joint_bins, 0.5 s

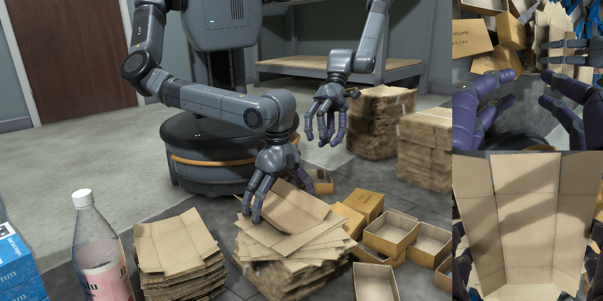R joints 45 19 -60 65 -133 82 114, 622 -27 174, 0 0 -100, -25 97 0, 151, tips 22 -93 172, 22 91 173, -22 91 174, -22 -92 173. L joints 85 80 -125 119 -108 17 -26, 485 173 282, 42 -47 -77, 22 -78 59, 35, tips 22 27 175, 22 -27 176, -22 -27 176, -22 27 176. Torso joints 143. Camera 1359 -318 636, -91 20 -35, 24 97 -9

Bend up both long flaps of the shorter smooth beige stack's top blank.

128 127 128 127 128 127 128 255 128 130 129 128 126 129 128 125 129 128 130 129 128 128 128 128 128 128 128 59 128 128 128 128 128 128 128 128 128 128 128 128 128
